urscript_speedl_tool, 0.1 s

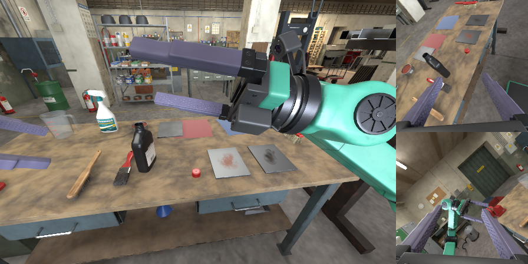R -50 42 187, -98 -14 11, -3 75 66, 80. L -284 160 216, 50 66 56, 59 22 -77, 80. Camera 514, 0 52 85, 100 0 0

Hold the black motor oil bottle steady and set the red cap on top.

speedl(in_tool([-0.130, 0.248, 0.019, -0.92, -0.24, -0.66]), a=5) # right
rq_move(0) # right
speedl(in_tool([0.000, 0.000, 0.000, 0.00, 0.00, 0.00]), a=5) # left
rq_move(0) # left
